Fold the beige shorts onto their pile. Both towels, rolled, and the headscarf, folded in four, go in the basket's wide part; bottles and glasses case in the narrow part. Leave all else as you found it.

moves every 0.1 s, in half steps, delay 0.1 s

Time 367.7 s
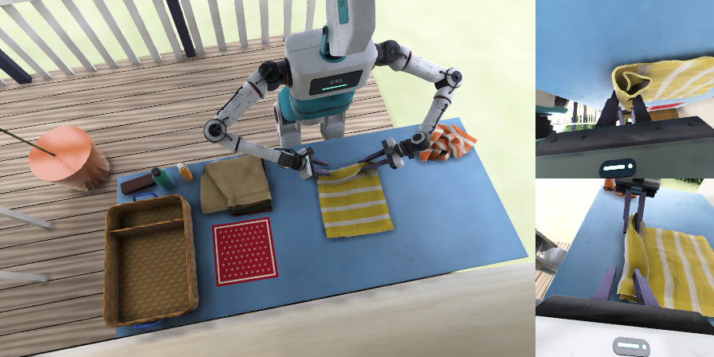C568 R560812389577563512515500401039e440746403 L600816394423563486517500401027e685757468

R477466489502496493540 L520498497498500507540
R482480479501498491540 L520500497498500507540
R488494470501498491525 L520502495499500509520e501498504
R491500467501500491500 L517502494499500509500
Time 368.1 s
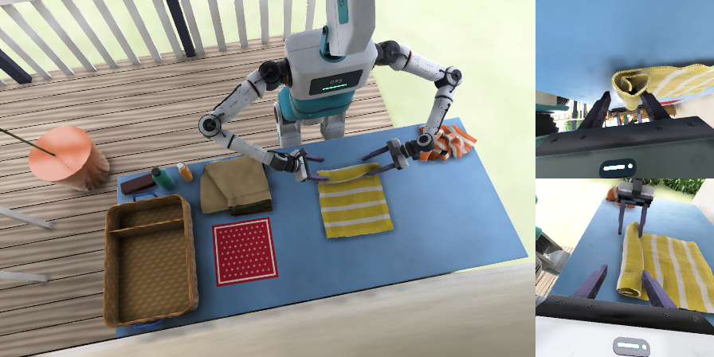C568 R556807385580558514518500402087e437747406 L605816393420558486517500401067e685757470

R493502468501500491500 L518502496499500509500
R495514480502500493500 L510504499498500507500
R500526494501500496500 L504504501498500505500
R500530500501500496500 L500504500499500504500
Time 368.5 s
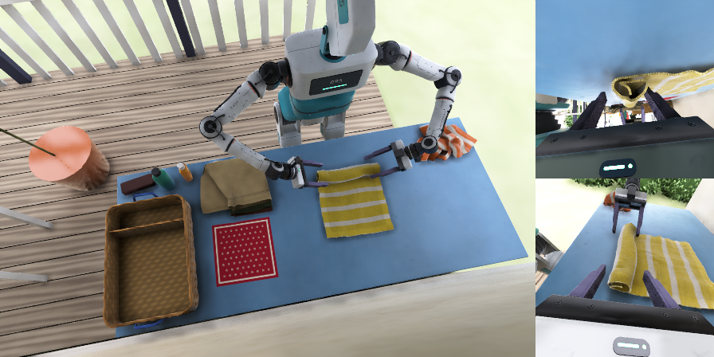C568 R555810381583554515518500402087e438750406 L607817392416553485517499401087e685759471

R500530500501500496500 L502502499499500504500
R500530500501500496500 L502502499499500504500
R500528500501502496500 L503504501499500504500
R500518500
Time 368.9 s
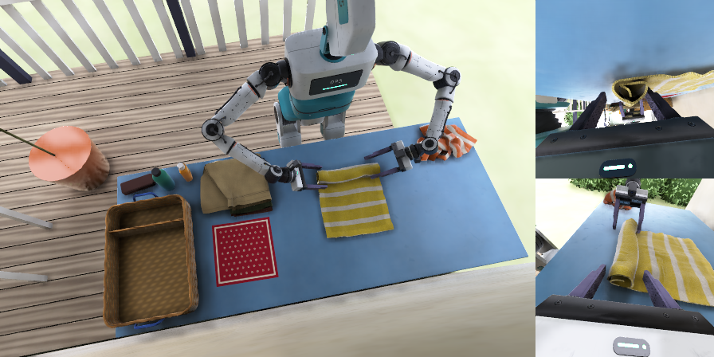C568 R555817381585551515518500402087e438755407 L608817392415550485517500401087e685760471

hold
hold
hold
R499500503500500500497 L502500493500500500497
L502500489
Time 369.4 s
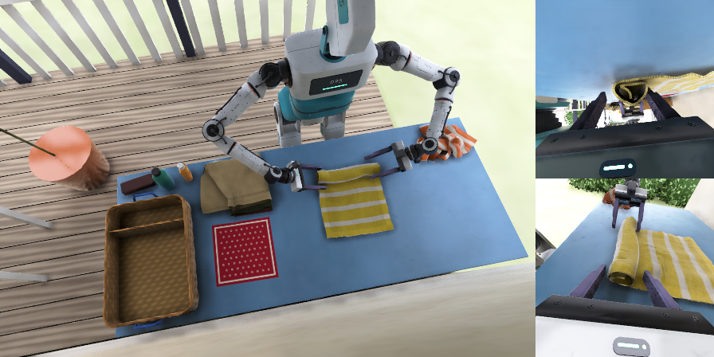C568 R555817381585551515517500402087e438755407 L608818392415550485517500401087e685760471

hold
hold
R500500500500500500497 L500500500500500500497
Re502494495 L500500500500500500497
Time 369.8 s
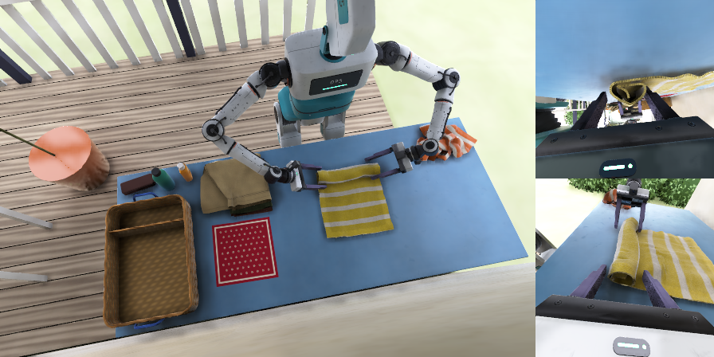C568 R555817381585550515517500402081e438755407 L608818391415550485517500401083e684760470

R500500500500500500497 L500500500500500500497
L500500500500500500497
R500500500500500500497 L500500500500500500497
L500500500500500500497
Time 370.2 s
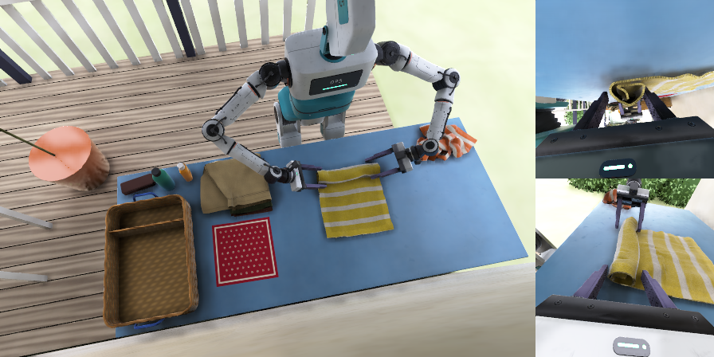C568 R555817381585550515517500402075e438754407 L608818391415550485517500401077e684760470

R500500500500500500497 L500500500500500500497
L500500500500500500497
R500498500500500500497 L499500498500500500497
L501498496500500500497
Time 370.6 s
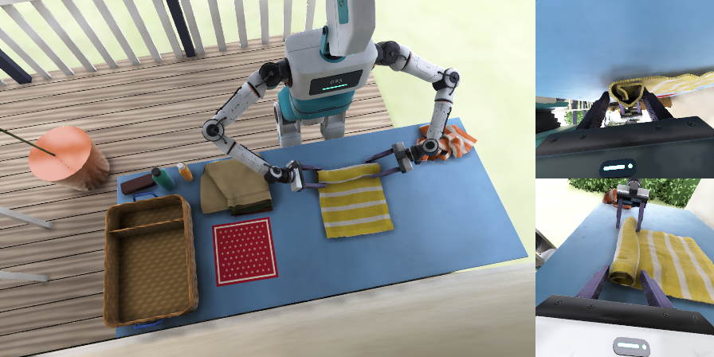C568 R555817381585550515517500402069e438754407 L608818391415550485517500401071e684760470

R500498500500500500497 L501498496500500500497
L499498498500500500497
R500500500500500500497 L500500500500500500497
L500500500500500500497
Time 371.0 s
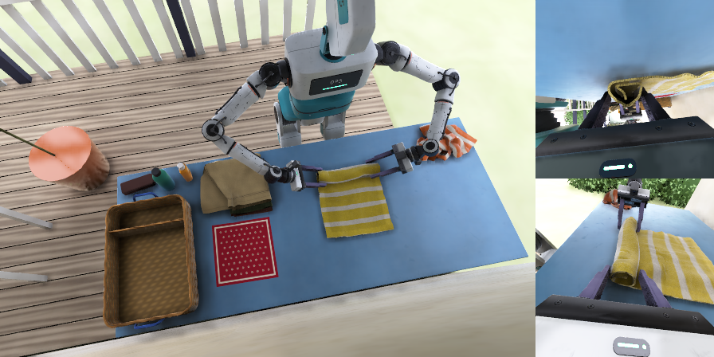C568 R555817381585550515517500402063e438754407 L608817390415550485517500401065e684760469

R500500500500500500497 L500500500500500500497
L500500500500500500497
R500500500500500500497 L500500500500500500497
L500500500500500500497
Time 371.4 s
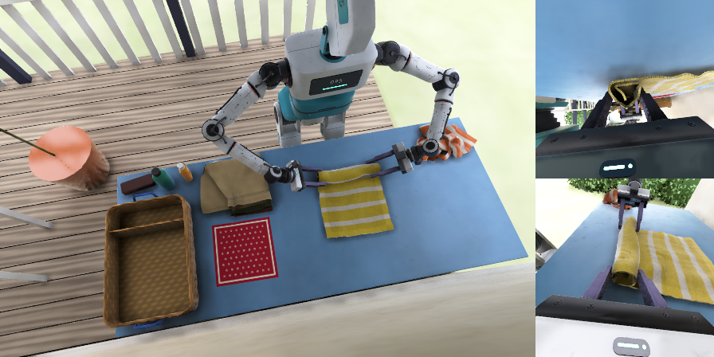C568 R555817381585550515517500402057e438754407 L608817390415550485517500401059e684760469

R499500498500500500497 L500500500500500500497
L500500500500500500497
R500500500500500500497 L500500500500500500497
L500500500500500500497
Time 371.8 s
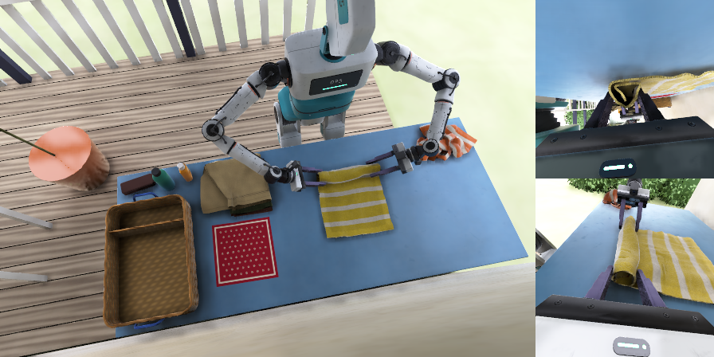C568 R555817381585550515517500402052e438754407 L608817390415550485517500401053e684760469

R500500500500500500497 L500500500500500500497
R500500500 L500500500500500500497
R500500500500500500497 L500500500500500500497
L500500500500500500497
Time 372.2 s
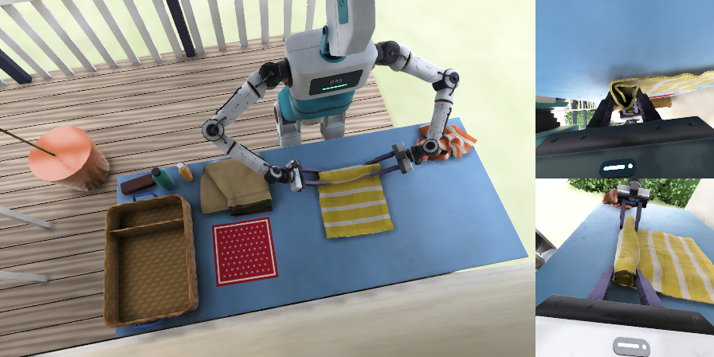C568 R555817381585551515517500402046e438754407 L608817390415550485517500401047e684760469

R500500500500500500497 L500500500500500500497
L500500500500500500497
R500500500500500500497 L500500500500500500497
L500500500500500500497
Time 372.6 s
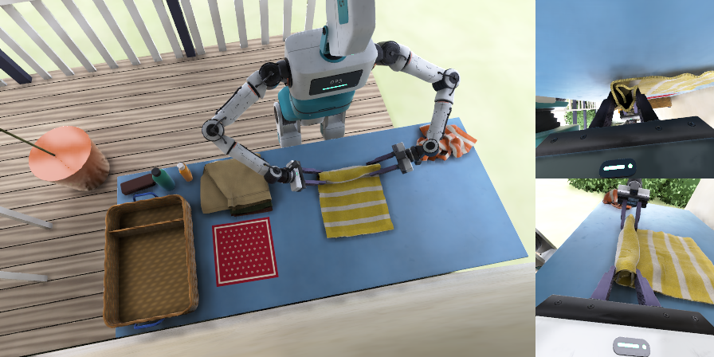C568 R555817381585550515517500402040e438754407 L608817390415550485517500401041e684760469

R500500500500500500497 L500500500500500500497
L500500500500500500497
R500500500500500500497 L500500500500500500497
L500500500500500500497
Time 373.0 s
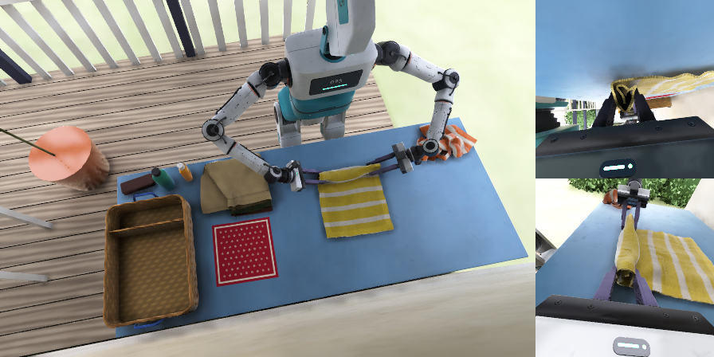C568 R555817381585550515517500402034e438754407 L608817390415550485517500401035e684760469

R500500500500500500497 L500500500500500500497
L500500500500500500497
R500500500500500500497 L500500500500500500497
L500500500500500500497
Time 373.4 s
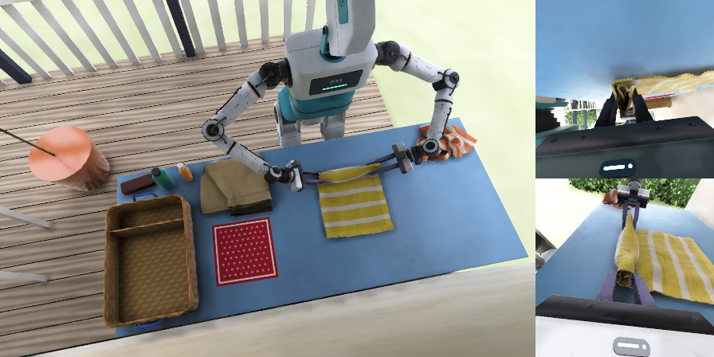C568 R555817381585550515517500402029e438754407 L608817390415550485517500401029e684760469

R500500500500500500497 L500500500500500500497
L500500500500500500497
R500502500500500500497
L500500500500500500497
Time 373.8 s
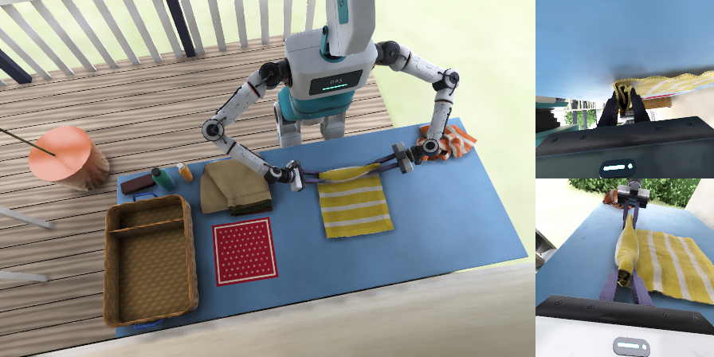C568 R555817381585550515517500402024e438754407 L608817390415550485517500401024e684760469

R500500500500500500497
L500500500500500500497
R500500500500500500497
L500500500500500500497
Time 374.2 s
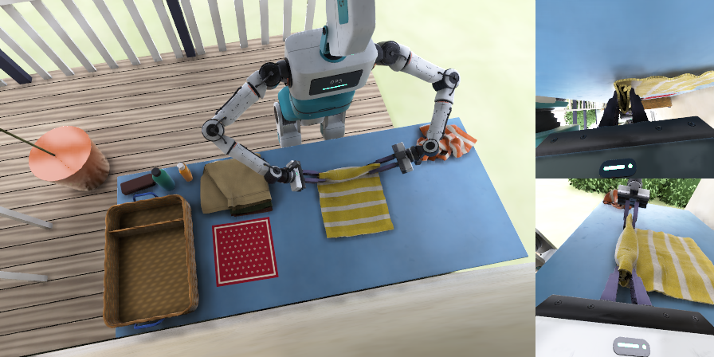C568 R555817381585550515517500402021e438754407 L608817390415550485517500401021e684760469

R500500500500500500497
L500500500500500500497
R500500500500500500497
L500500500500500500497
R499500498501500502497
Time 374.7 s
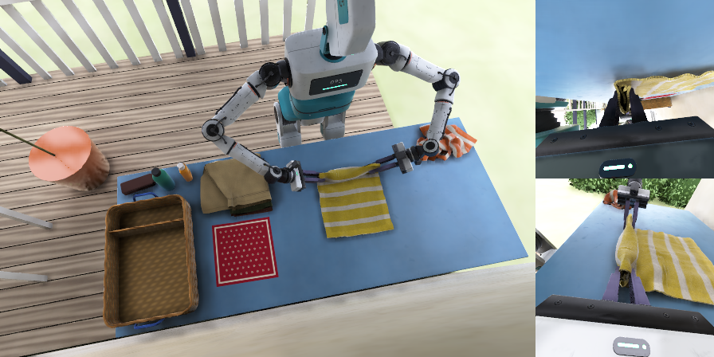C568 R555817381585550515517500402018e438754407 L608817390415550485517500401019e684760469

L502500499500500500497
R500502500500500500497
L499500498
R500500500500500500497
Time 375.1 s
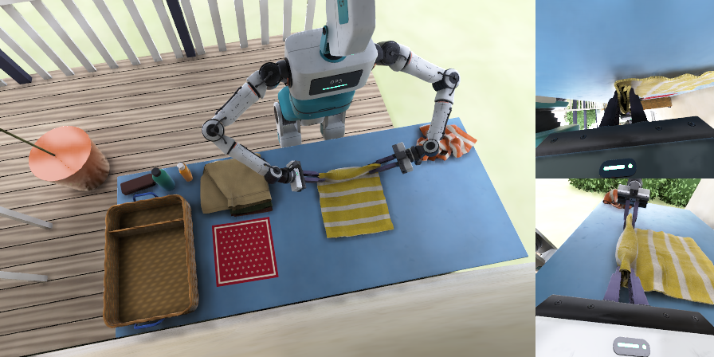C568 R555817381585550515517500402015e439754407 L608817390414550485517500401019e684761469

hold
R500500500500500500497
R498496501502502499500 L500496500503498501500
R497482499511504494497 L502480499508494510500
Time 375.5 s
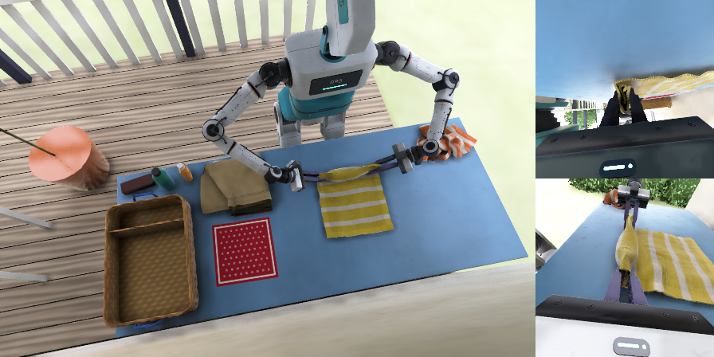C568 R555817381585550515517501401014e438754407 L608817390414550485517501402019e684760469

R499468498519508487500 L503466497515492518500
R499462498523510486497 L503462497518490521500
R499462498525510485500 L499464498518490521497
R500470500526510489497 L502472499521492518500
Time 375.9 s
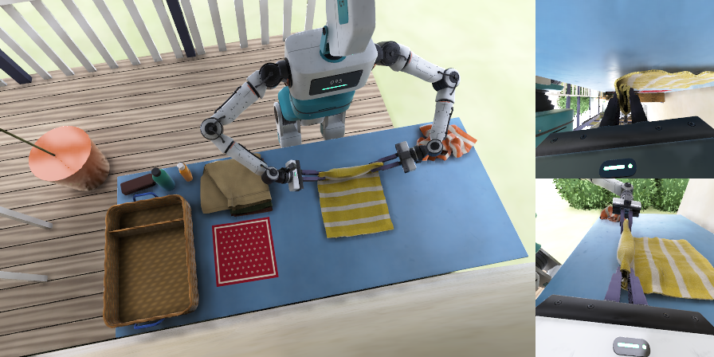C568 R555809380591539516511516402013e437755410 L608809390409538484523515404019e684761470

R500478500527508493500 L502478499525492517500
R500480500530508494500 L499480498524492515497
R499480498530508494500 L500480500524492515500
R499480498528508495500 L500480500524492515497
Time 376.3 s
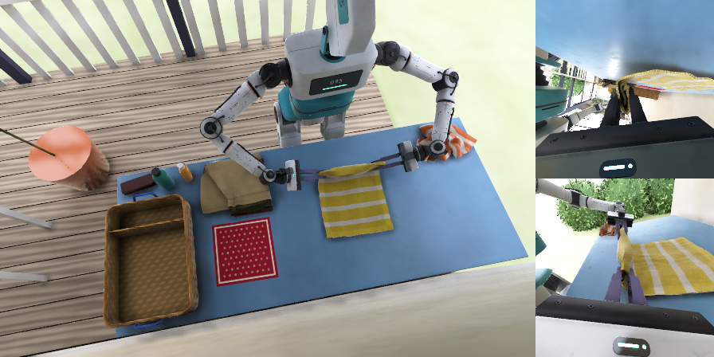C568 R555804380593531518506536407013e436755410 L609804389406530485526536410018e684761470

R499480498528508495500 L500480500524492515500
R499480498528510495497 L501480497524490515497
R499482498526508495500 L501484497521492512500e498510507
R500490500 L502490499513496506497
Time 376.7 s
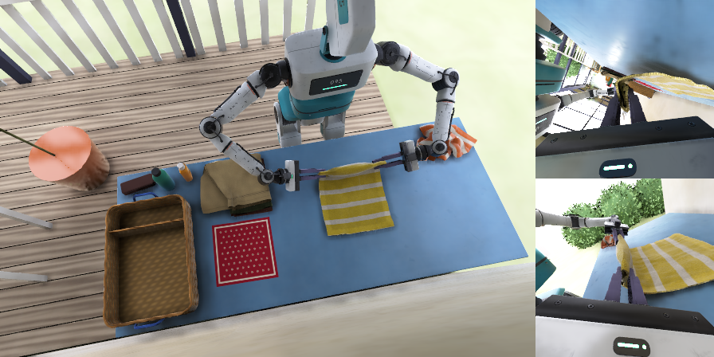C568 R555800380596524518502554416013e436756411 L609800389404523483527554420015e684762471

R500498500504502499500 L500498500505500502497
L500498500500500500497
R500500500500500500497 L501500502498500501497
L503500501498500501497
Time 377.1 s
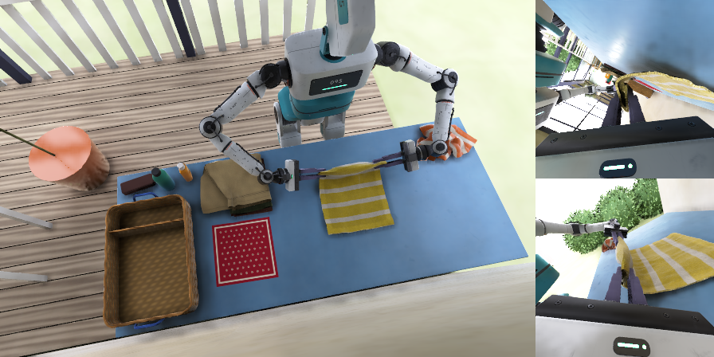C568 R555800380596523517502556417013e435756411 L609800389404522483527555421014e684762471

L502500499500500500497
R498500501500500500497
L500500500500500500497
hold
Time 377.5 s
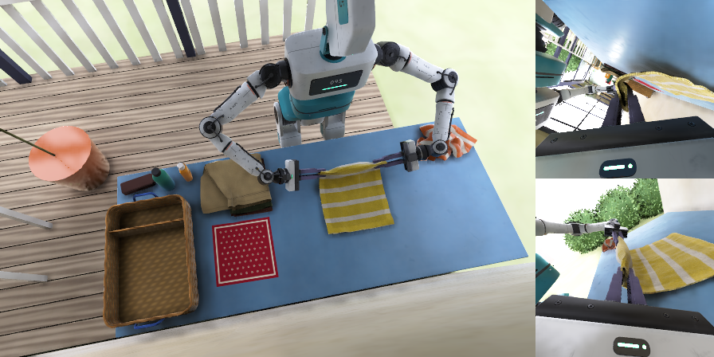C568 R555800380596523517502556417011e435756411 L609800389404522483527555421013e684762471

hold
R500500500531508504500 L500500500532492506500e497506503
R500500500563514510500 L500500500563486510500
R499500498572516513500 L501500502572484513497e499506503
R499500498572518513500e501484491 L502500499572482513500
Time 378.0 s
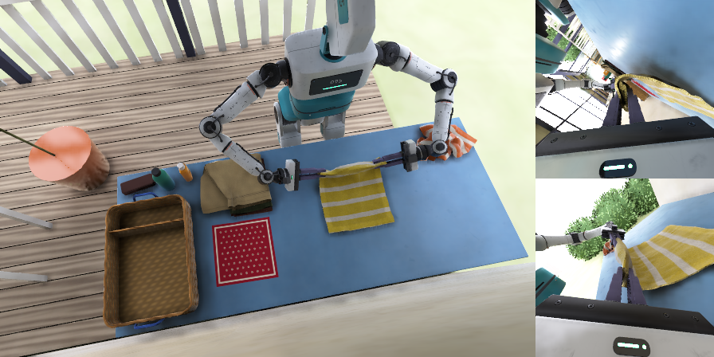C568 R555800380596523518493578438011e436754410 L609800389404522483528577443013e684763472

R500498500572518513500 L500500500574482513497e499504503
R498498501574518513500 L502498499574484513500
R497502499574518513500 L503500501574484513500
R497502499572518513500 L504500499574482513500e501498504
